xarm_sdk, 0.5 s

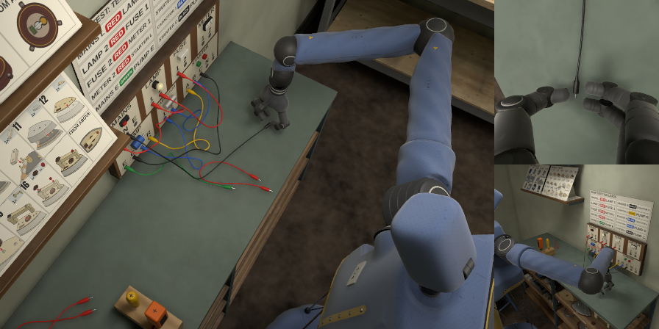R 550 -618 36, 3 6 -100, 91 -41 0, 22, tips 0 -23 159, 15 21 160, -15 21 160. Base. Camera 354 366 1489, 12 -47 -87, -92 -37 7
arm.set_servo_cartesian([549.7, -617.7, 36.4, 179.8, -4.1, 65.9])
arm.set_gripper_position(122)
arm.move_thumb(0.0, -22.9, 158.6)
arm.move_index(15.2, 21.5, 159.9)
arm.move_middle(-15.2, 21.3, 160.0)
base.move(0.0, 0.0, 0.0)

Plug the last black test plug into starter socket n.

arm.set_servo_cartesian([556.4, -608.7, 4.2, 179.6, -6.7, 66.5])
arm.set_gripper_position(123)
arm.move_index(15.2, 21.4, 160.0)
arm.move_middle(-15.2, 21.9, 160.5)
